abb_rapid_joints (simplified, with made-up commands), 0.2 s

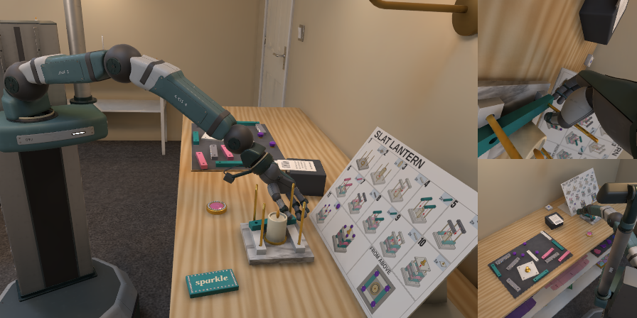R joints -38 70 52 8 -84, 720 484 56, 82 -11 -56, -9 94 -32, 31, tips 15 24 124, 21 69 125, 4 69 125. Torso joints 615. Base. Camera 1305 -101 545, -76 53 -39, 55 83 5
MoveAbsJ [-38.5,69.9,52.4,7.8,-84.0], v10, fine, tool0;
g_MoveTo 30.5;
Set_thumb [15.3,23.8,124.2];
Set_index [21.4,69.2,125.3];
Set_middle [4.2,69.5,125.4];
Set_torso [615.0];
Set_base [0.0,0.0,0.0];

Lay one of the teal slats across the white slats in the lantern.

MoveAbsJ [-38.4,69.6,52.9,7.6,-84.0], v10, fine, tool0;
g_MoveTo 30.1;
Set_thumb [15.3,24.3,123.8];
Set_index [21.4,69.3,125.2];
Set_middle [4.4,69.2,125.2];
Set_base [-0.1,0.0,0.0];
